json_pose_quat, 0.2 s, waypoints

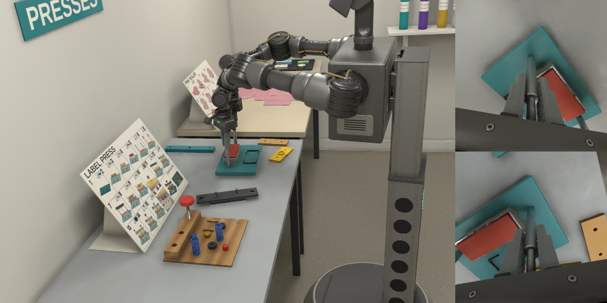R 649 -210 918, 0 0 -100, -10 -100 0, 16. L 604 -15 918, 0 0 -100, 78 -62 0, 15. Base. Camera -193 1670 1759, 39 -82 -43, -92 -38 -9
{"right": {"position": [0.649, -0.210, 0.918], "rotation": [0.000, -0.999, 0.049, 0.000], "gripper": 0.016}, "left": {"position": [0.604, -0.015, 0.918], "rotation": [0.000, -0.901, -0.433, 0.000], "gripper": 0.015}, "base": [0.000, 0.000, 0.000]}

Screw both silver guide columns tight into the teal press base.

{"right": {"position": [0.649, -0.211, 0.918], "rotation": [0.001, -0.998, 0.057, 0.000], "gripper": 0.010}, "left": {"position": [0.604, -0.015, 0.920], "rotation": [0.000, -0.905, -0.426, -0.001], "gripper": 0.010}}
